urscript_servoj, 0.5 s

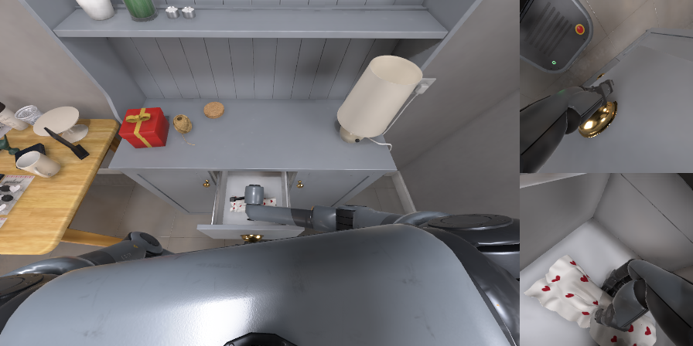R joints 19 16 -74 70 1 -58 87, 403 -8 664, -28 4 -96, 95 -13 -28, 27, tips 16 25 124, 26 69 125, 6 69 125, -15 69 121. L joints 23 18 -128 82 -36 -89 -44, 229 24 752, 99 -13 1, -1 0 100, 0, tips 67 -95 79, 27 -81 105, 6 -88 112, -16 -79 105. Torso joints 769. Base. Camera 114 -8 1504, 47 -6 -88, -13 -99 0
servoj([0.3275, 0.2743, -1.3001, 1.2301, 0.0243, -1.0182, 1.5245]) # right
rq_move(183) # right
set_thumb([0.016, 0.025, 0.124]) # right
set_index([0.026, 0.069, 0.125]) # right
set_middle([0.006, 0.069, 0.125]) # right
set_ring([-0.015, 0.069, 0.121]) # right
servoj([0.3962, 0.3114, -2.2351, 1.4258, -0.6370, -1.5545, -0.7665]) # left
rq_move(255) # left
set_thumb([0.067, -0.095, 0.079]) # left
set_index([0.027, -0.081, 0.105]) # left
set_middle([0.006, -0.088, 0.112]) # left
set_ring([-0.016, -0.079, 0.105]) # left
set_torso([0.769])
set_base([0.000, 0.000, 0.0000])

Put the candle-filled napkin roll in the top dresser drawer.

servoj([0.3271, 0.2759, -1.2993, 1.2346, 0.0240, -1.0210, 1.5238]) # right
rq_move(164) # right
set_thumb([0.016, 0.021, 0.124]) # right
set_index([0.026, 0.072, 0.125]) # right
set_middle([0.006, 0.072, 0.125]) # right
set_ring([-0.015, 0.072, 0.121]) # right
servoj([0.3954, 0.3123, -2.2355, 1.4280, -0.6360, -1.5540, -0.7672]) # left
set_index([0.027, -0.080, 0.104]) # left
set_middle([0.006, -0.085, 0.111]) # left
set_ring([-0.016, -0.078, 0.106]) # left
set_base([0.000, 0.000, -0.0001])
